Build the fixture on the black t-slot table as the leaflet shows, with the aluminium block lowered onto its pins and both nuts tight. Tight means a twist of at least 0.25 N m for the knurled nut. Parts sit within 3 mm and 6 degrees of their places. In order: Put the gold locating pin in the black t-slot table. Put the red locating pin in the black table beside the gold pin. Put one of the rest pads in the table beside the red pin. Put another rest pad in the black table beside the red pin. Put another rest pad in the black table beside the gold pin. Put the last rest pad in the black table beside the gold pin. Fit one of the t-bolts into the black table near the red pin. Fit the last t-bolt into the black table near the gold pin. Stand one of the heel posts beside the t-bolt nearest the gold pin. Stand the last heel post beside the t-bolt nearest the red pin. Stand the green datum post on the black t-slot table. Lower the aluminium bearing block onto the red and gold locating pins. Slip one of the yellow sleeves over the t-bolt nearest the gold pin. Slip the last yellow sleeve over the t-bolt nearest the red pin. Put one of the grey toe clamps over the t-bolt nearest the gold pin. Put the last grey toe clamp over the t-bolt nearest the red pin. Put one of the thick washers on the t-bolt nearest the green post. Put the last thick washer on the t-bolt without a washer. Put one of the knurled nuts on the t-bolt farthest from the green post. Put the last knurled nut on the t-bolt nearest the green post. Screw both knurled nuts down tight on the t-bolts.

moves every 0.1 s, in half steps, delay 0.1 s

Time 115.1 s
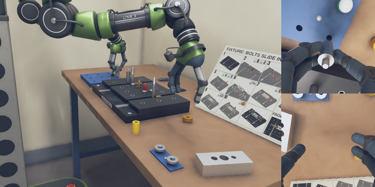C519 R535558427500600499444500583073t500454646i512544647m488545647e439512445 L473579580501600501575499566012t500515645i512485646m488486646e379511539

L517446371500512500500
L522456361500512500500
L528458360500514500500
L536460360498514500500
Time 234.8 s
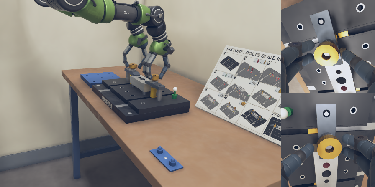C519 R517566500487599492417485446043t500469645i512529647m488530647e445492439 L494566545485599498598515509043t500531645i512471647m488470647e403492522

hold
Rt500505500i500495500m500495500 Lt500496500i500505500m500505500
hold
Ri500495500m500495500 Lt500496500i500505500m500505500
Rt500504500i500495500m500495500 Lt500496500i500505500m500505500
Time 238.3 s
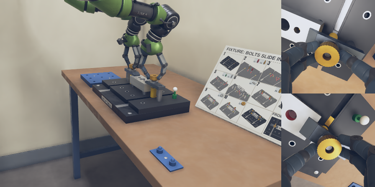C519 R516566500514599493590484459029t500476644i512523647m488523647e457485446 L493566545510599487440516578029t500524644i512479646m488477647e416485522

R502498502502640500500 L500498500502638500500
R502498500502638498500 L500498498500638500500
R502498500502638498500 L500498500500638498500
R502498500502638498500 L500498498500638498500
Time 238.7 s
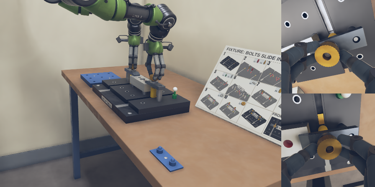C519 R516566500505599485535484408029t500476644i512523647m488522647e452489442 L493566545498599484511516598029t500524644i512479646m488477647e409489521

R502498500500636498500 L500498498500636498500
R504498500500632496500 L500498498500632498500
R504498500500608496500 L502498498500608498500
R502498500502568496500 L502498500500568498500
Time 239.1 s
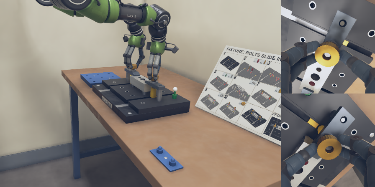C519 R516566500492599485463483409029t500476644i512523647m488522647e447492439 L494566545487599489576517563029t500524644i512479646m488477647e404492521

L500498500500532498500
R500498500500510498500
hold
hold
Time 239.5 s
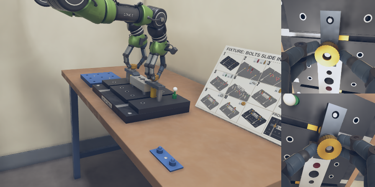C519 R517566501490599489437485424029t500476644i512523647m488522647e446492439 L494566545485599494591516538029t500524644i512479646m488477646e403492522

hold
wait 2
L496496498
hold
hold
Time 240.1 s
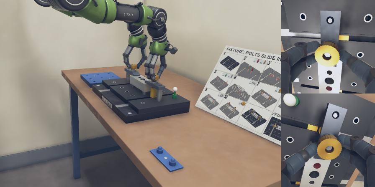C519 R517566501490599488437484424029t500476644i512523647m488523647e446492439 L494566545485599494591516538029t500524644i512479646m488477647e403492522

hold
Rt500510498i500490497m500491497 Lt500490497i500508498m500510497
Rt500503499i500497499m500497499 Lt500497499i500503499m500503499
Rt500499500i500501500m500501500 Lt500501500i500499500m500499500
Rt500498500i500502500m500502500 Lt500502500i500498500m500498500
Rt500497500i500503500m500503500 Lt500503500i500497500m500497500
Rt500496500i500504500m500504500 L498498500t500503500i500496500m500496500
Rt500498500
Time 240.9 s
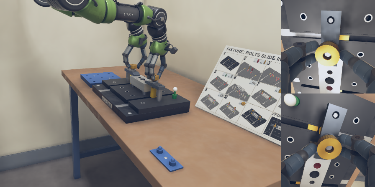C519 R517566501490599488437485424035t500473645i512525647m488525647e446492439 L494566545485599494591516538034t500527645i512477646m488475647e403492522

Ri500504500m500504500 Lt500501500i500496500m500497500
R498498498500496500500t500499500i500502500 L498500500500496500500t500501500i500497500m500498500
R496498498500476500500 L496498500500474500500t500501501i500497500
R496498498500448500500 L496498500500446500500
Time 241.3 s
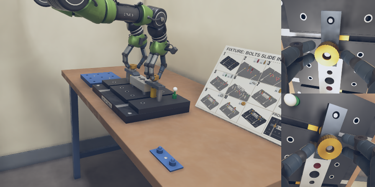C519 R517566501490599488438485423042t500471645i512529647m488529647e446492439 L494566545486599493591516539041t500529645i512472646m488471647e403492522

R494498500500412500500 L496498500500412500500t500501501
R494498500500386500500 L496498502502388500500t500501500
R494498500500370500500 L496498502502372500500
R496498502502364500500 L498498502502364500500
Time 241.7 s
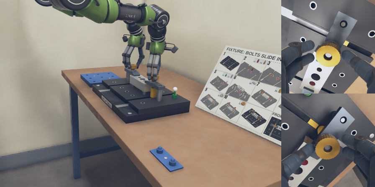C519 R516566500496599484480484403042t500470645i512529647m488530647e447492439 L493566545490599487563517576043t500530646i512471647m488471647e404492521

R496498502502362500500 L498498502502362500500
R496498500502362500500 L496498502502360500500
R496498500502362500500 L496498502502362500500
R496498498502362500500 L494498500502362500500
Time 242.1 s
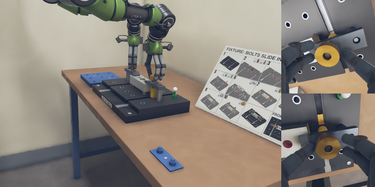C519 R516566500509599486552484416042t500470645i512529647m488530647e452489442 L493566545501599484492516598043t500531645i512470647m488471647e410489521

R496498498500362502500 L494496500502362500500
R496496496500362502500 L494496498500362502500
R494496496500362502500 L494498498500362502500
R496496496500362500500 L496498498500362502500
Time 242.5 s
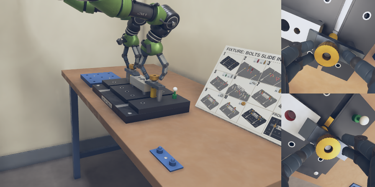C519 R516566500516599497596484477042t500470645i512529647m488530647e458485446 L493566545513599490426516565043t500531645i512470647m488471647e416485522

R496498496500362500500 L496498496500362502500
R496498496498362500500 L496496496500362502500
R498498496498362500500 L496496496500362500500
R498496498498362500500 L496498496500362500500
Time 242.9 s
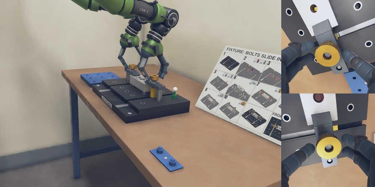C519 R516566500514599509585483550042t500470645i512529647m488530647e460482450 L493566544516599501401516495043t500531645i512470647m488471647e421481525

R498498496498362500500 L496498496500362500500
R500498496498362500500 L498498496498362500500
R500498496498362500500 L498498498498362500500
R500498498498362498500 L500498498498362500500
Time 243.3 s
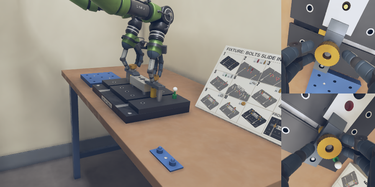C519 R517566500504599516526483595042t500470645i512529647m488530647e458482452 L493566544511599512433516428043t500531645i512470647m488471647e419482527

R500498498498362498500 L500496498498362500500
R500498500500362498500 L500498498498362500500
R502498500500362498500 L500498498500362498500
R500498500500362498500 L500498498500362498500
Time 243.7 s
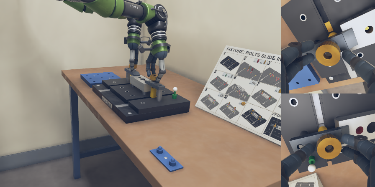C519 R517566500492599515453483587042t500470645i512529647m488530647e453486449 L493566544499599516502516401043t500531645i512470647m488471647e414485528

R500498500498362498500 L500498498500362498500
R500498502500362498500 L502498500500362498500
R500498502500362498500 L502498500500362498500
R500500500500362498500 L502498500500362498500
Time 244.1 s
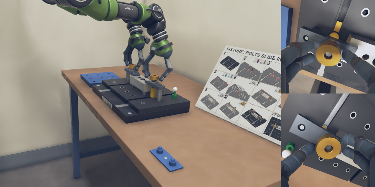C519 R517566500484599505406483529042t500470645i512529647m488530647e448490445 L493566545488599512570517431043t500531645i512470647m488471647e407490526

R500498502502366498500 L500498500500366498500
R500498500502376496500 L500498500500376498500
R500498500502412496500 L500498500500412498500
hold
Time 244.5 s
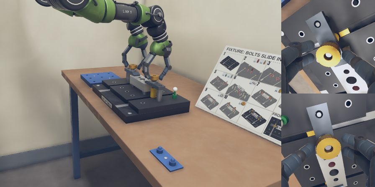C519 R517566500485599493410484459042t500470645i512529647m488530647e446492441 L494566545483599501599517495043t500531645i512470647m488471647e403492523

L498500498500482498500
hold
hold
L498498500
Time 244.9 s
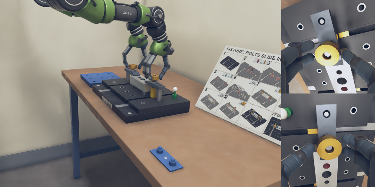C519 R517566500487599492417485447042t500470645i512529647m488530647e445492439 L494566545485599498598515509043t500531645i512470647m488471647e402492522

hold
hold
hold
R496498498
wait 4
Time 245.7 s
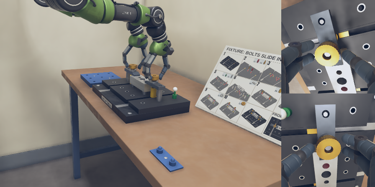C519 R517566500487599492417485447042t500470645i512529647m488530647e445493439 L494566545485599498598516509043t500531645i512470647m488471647e402492522

Rt500504501i500495500m500494500 Lt500495500i500505500m500505500
hold
Rt500504500i500494500 Lt500495500i500505500m500505500
Rt500506500i500494500m500494500 Lt500495500i500505500m500505500
Rt500506500i500495500m500494500 Lt500498500i500505500m500505500
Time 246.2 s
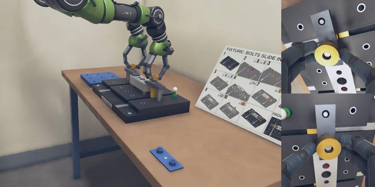C519 R517566500487599492417485447033t500474646i512524647m488525647e445493439 L494566545485599498598516509034t500526645i512475647m488476647e402492522

Rt500500499i500494500m500499500 Lt500499500i500501500m500501500
Rt500504499i500497499m500496499 Lt500494498i500504499m500505498
Rt500511496i500493497m500492497 Lt500487496i500508497m500508497
Rt500517494i500490496m500488496 Lt500484494i500511496m500512496
Rt500517494i500489496m500488496 Lt500485495
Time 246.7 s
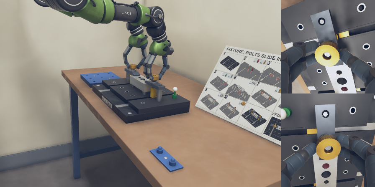C519 R517566500487599492417485447030t500475646i512521647m488523647e445493439 L494566545485599498598516509031t500525645i512477647m488477646e402492522

Lt500485495i500511497
Rt500515495m500488496
R498496498500512500500 L498498498500514500500
R498496498500538500500 L496498498500538500500
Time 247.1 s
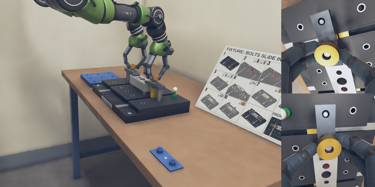C519 R517566500487599492417485447028t500476645i512521646m488522647e445493439 L494566545485599498598516509029t500524645i512477646m488478646e402492522

R500496498500570500500 L496498496500570500500
R498496496500602500500 L496498496500602500500
R498498496500622500500 L496498496500622500500
R498498496500634500500 L496498496500634500500
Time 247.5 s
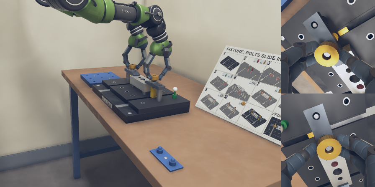C519 R517566500484599498403484483028t500476645i512521646m488522647e445492440 L494566545484599505594516470029t500524645i512477646m488478646e403492523

R498498496500638500500 L496498496498638500500
R498496496498638500500 L494498496498640500500
R498496496498638500500 L494498496498640500500
R498496496498638500500 L494498498498638500500
